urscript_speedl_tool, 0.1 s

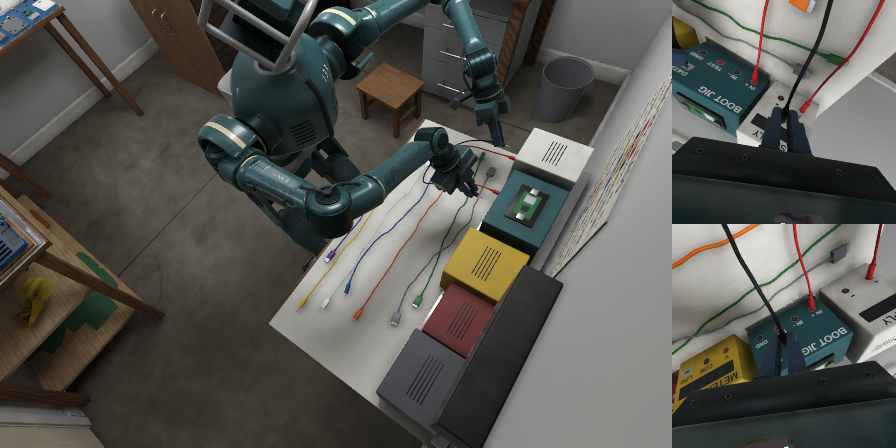R 215 865 553, 51 85 -12, 65 -29 71, 10. L 311 856 700, 28 84 -47, 47 30 83, 10. Base. Camera 982, -14 86 48, 99 15 0

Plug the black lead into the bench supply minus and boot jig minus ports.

speedl(in_tool([-0.006, 0.011, 0.041, -0.09, 0.03, -0.22]), a=5) # right
rq_move(255) # right
speedl(in_tool([-0.013, 0.020, 0.029, 0.14, 0.00, 0.21]), a=5) # left
rq_move(255) # left
set_base([0.000, 0.000, 0.00])
